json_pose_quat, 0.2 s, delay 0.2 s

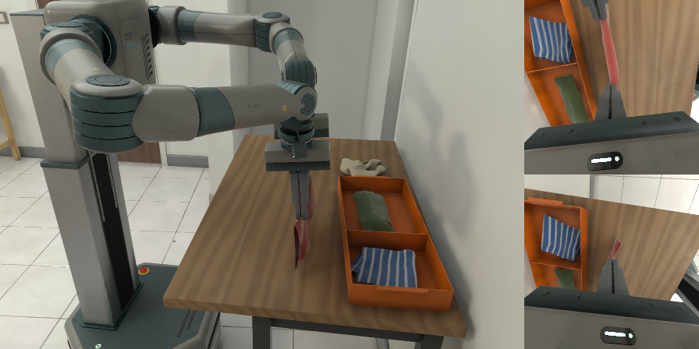R 615 -350 146, 9 5 -99, -100 0 -9, 2. L 614 -197 149, 9 -5 -99, -100 0 -9, 2. Base. Camera 639 -1117 625, -13 88 -45, 99 14 -1
{"right": {"position": [0.615, -0.350, 0.146], "rotation": [0.050, -0.706, 0.706, -0.013], "gripper": 0.002}, "left": {"position": [0.614, -0.197, 0.149], "rotation": [0.016, -0.706, 0.706, -0.051], "gripper": 0.002}, "base": [0.000, 0.000, 0.000]}

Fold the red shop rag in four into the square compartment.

{"right": {"position": [0.615, -0.359, 0.144], "rotation": [0.048, -0.706, 0.706, -0.016], "gripper": 0.000}, "left": {"position": [0.616, -0.206, 0.147], "rotation": [0.016, -0.706, 0.706, -0.053], "gripper": 0.001}}
